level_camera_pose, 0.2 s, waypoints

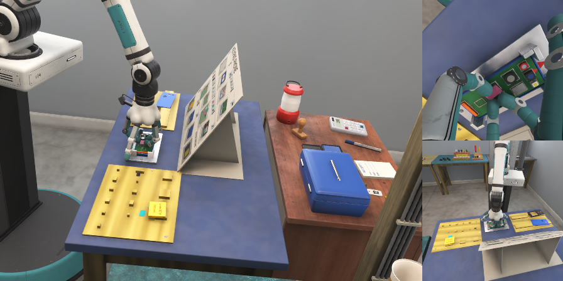R -136 767 1237, 0 100 0, 100 0 -2, 14, tips 0 -14 133, 104 -34 137, 9 12 132, -8 12 132, -103 -33 137. Base. Camera 786, 6 51 86, 99 -12 0
R466692559500600500600500498014t500500500i500500500m500500500r500500500l500500500 B500500500

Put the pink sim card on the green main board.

R466692559500600501600500495010t500502497i499500501m500498499r500499499
